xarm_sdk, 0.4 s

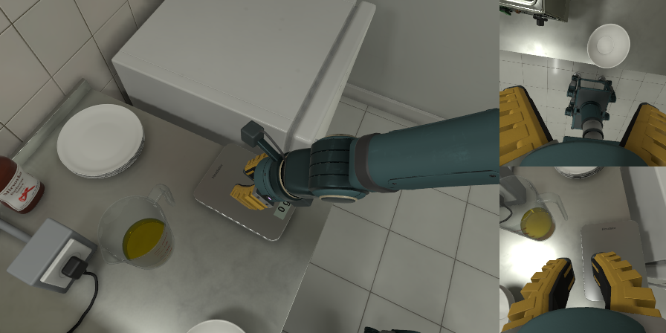R 688 -201 1013, 61 1 -79, 1 -100 -1, 22. L 589 160 1172, 0 0 -100, 0 -100 0, 87. Camera 591 8 1531, 19 -41 -89, -90 -44 1
right.set_servo_cartesian([688.0, -201.5, 1012.8, -179.6, -37.5, 0.1])
right.set_gripper_position(217)
left.set_servo_cartesian([589.5, 159.9, 1172.2, -180.0, -0.1, 0.0])
left.set_gripper_position(848)

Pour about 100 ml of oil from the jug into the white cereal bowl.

right.set_servo_cartesian([726.9, -164.5, 955.7, -179.9, -50.7, 0.5])
right.set_gripper_position(201)
left.set_servo_cartesian([589.7, 160.0, 1172.0, -180.0, 0.0, 0.0])
